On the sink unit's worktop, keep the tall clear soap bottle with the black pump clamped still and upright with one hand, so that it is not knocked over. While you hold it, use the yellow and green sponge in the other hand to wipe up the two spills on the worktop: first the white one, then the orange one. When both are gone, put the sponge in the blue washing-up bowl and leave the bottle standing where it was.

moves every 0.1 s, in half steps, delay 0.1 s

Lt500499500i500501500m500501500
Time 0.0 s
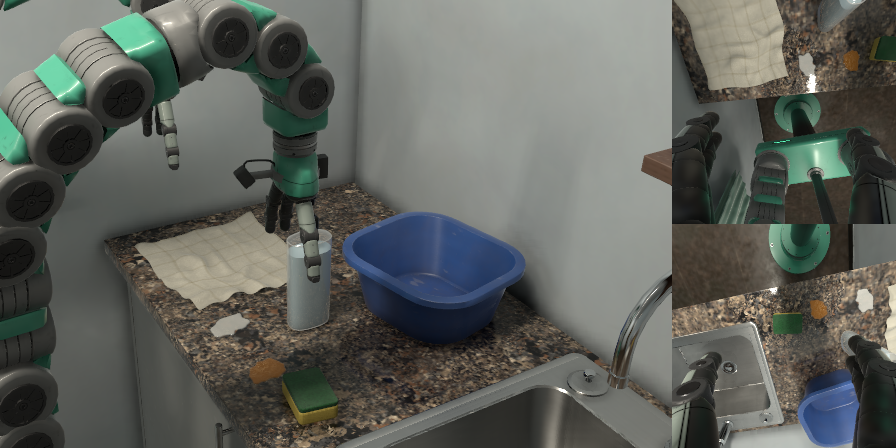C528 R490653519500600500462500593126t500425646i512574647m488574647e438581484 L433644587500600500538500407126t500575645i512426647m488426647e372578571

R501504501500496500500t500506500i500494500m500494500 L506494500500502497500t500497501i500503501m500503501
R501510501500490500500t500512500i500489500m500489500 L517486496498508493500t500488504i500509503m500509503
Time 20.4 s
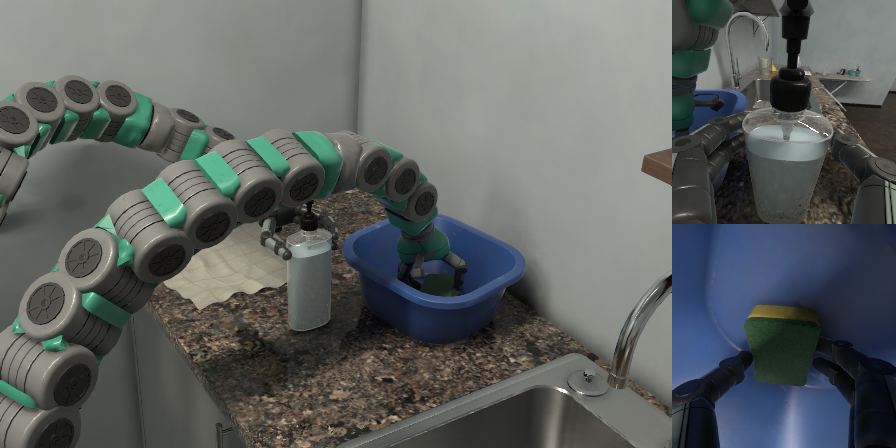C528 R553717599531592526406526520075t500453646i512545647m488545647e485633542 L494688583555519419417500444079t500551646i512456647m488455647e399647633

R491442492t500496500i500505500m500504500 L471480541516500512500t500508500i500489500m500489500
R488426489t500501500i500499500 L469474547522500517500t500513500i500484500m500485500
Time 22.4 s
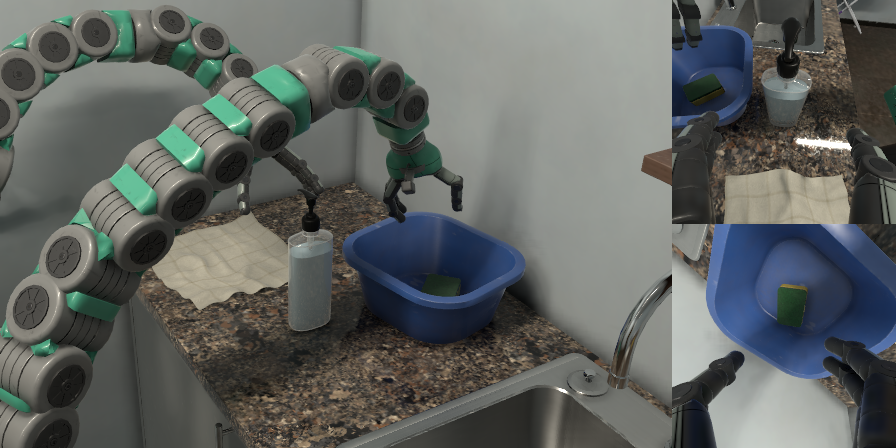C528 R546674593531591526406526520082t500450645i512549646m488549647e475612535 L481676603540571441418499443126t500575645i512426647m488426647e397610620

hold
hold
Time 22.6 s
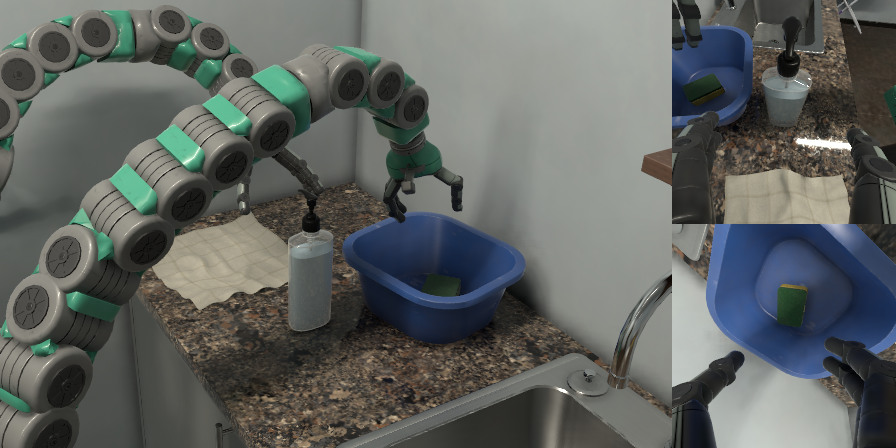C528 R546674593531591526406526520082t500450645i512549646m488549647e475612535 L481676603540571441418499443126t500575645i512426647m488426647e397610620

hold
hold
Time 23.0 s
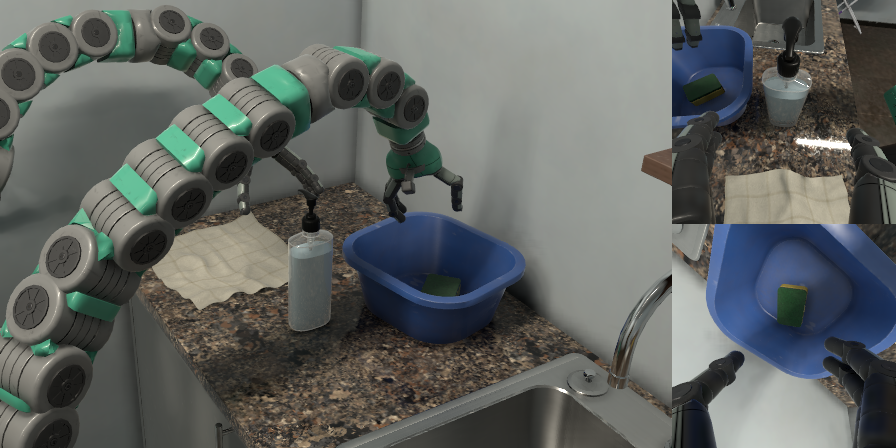C528 R546674593531591526406526520082t500450645i512549646m488549647e475612535 L481676603540571441418499443126t500575645i512426647m488426647e397610620

hold
hold
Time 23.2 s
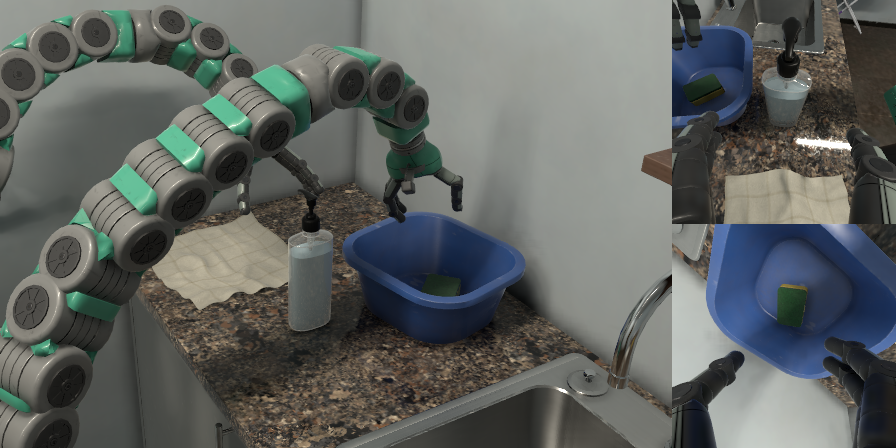C528 R546674593531591526406526520082t500450645i512549646m488549647e475612535 L481676603540571441418499443126t500575645i512426647m488426647e397610620

hold
hold
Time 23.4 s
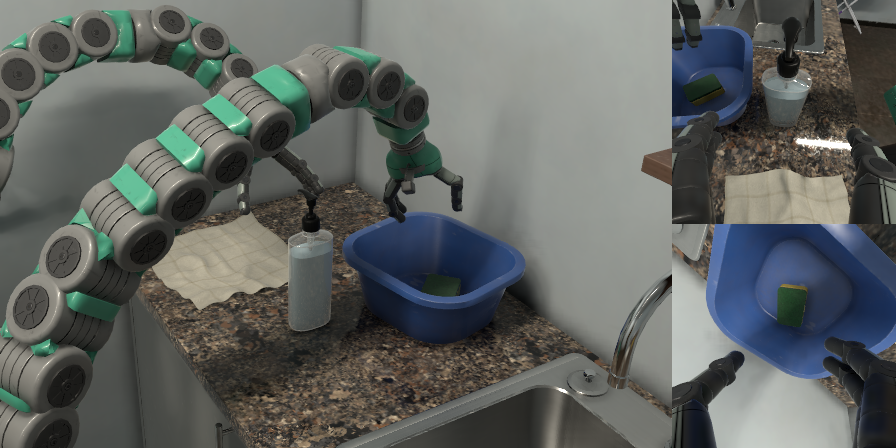C528 R546674593531591526406526520082t500450645i512549646m488549647e475612535 L481676603540571441418499443126t500575645i512426647m488426647e397610620

hold
hold
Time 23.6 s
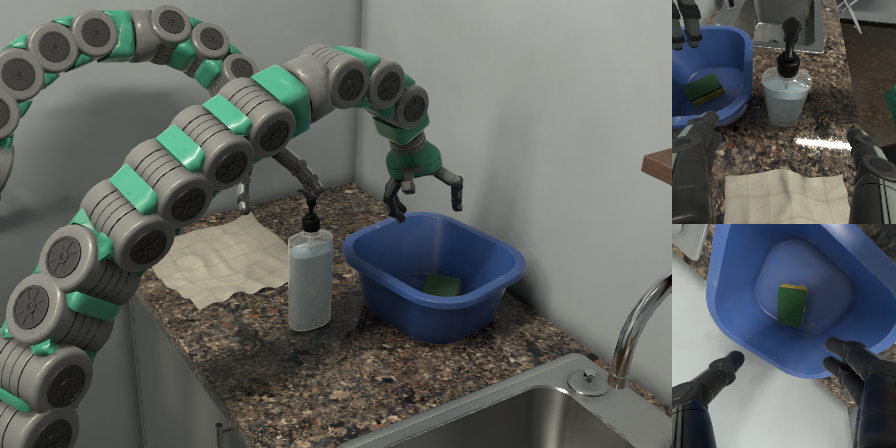C528 R546674593531591526406526520082t500450645i512549646m488549647e475612535 L481676603540571441418499443126t500575645i512426647m488426647e397610620

hold
hold
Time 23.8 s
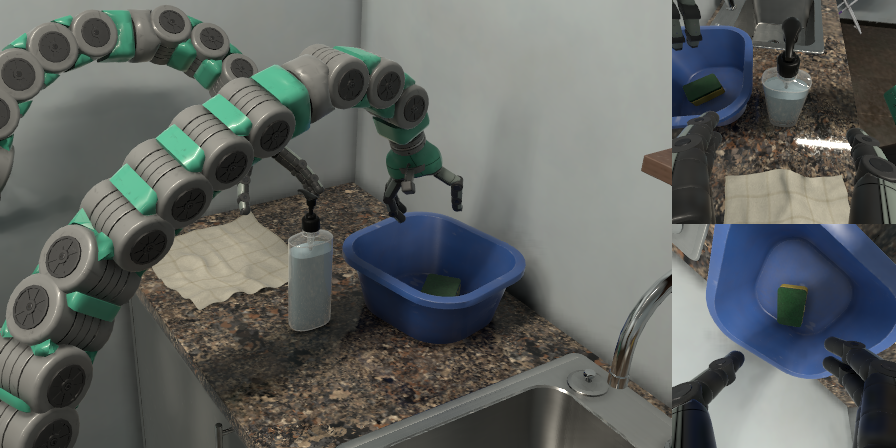C528 R546674593531591526406526520082t500450645i512549646m488549647e475612535 L481676603540571441418499443126t500575645i512426647m488426647e397610620

hold
hold
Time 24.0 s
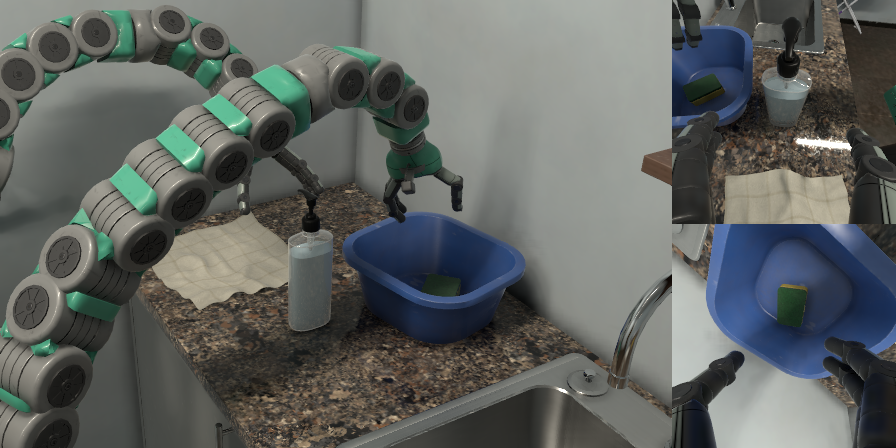C528 R546674593531591526406526520082t500450645i512549646m488549647e475612535 L481676603540571441418499443126t500575645i512426647m488426647e397610620

done
